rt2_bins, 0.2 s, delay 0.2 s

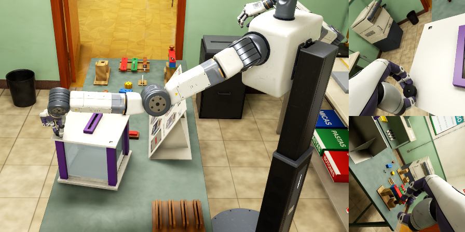R 429 -380 424, 42 -10 -90, 52 84 15, 22, tips 15 28 124, 24 65 125, 6 66 125, -10 41 66, -21 39 59. L 524 702 242, 0 -1 -100, -97 25 0, 21, tips 15 -28 124, 23 -65 125, 6 -64 125, -10 -43 56, -22 -42 51. Base. Camera -585 1365 1134, 54 -64 -54, -75 -66 5

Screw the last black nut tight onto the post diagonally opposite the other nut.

0 128 128 128 128 128 128 196 128 128 128 128 128 128 128 128 128 128 128 128 128 128 128 128 128 128 128 128 128 202 127 140 131 128 121 130 128 123 130 128 128 128 128 128 128 128 128 128
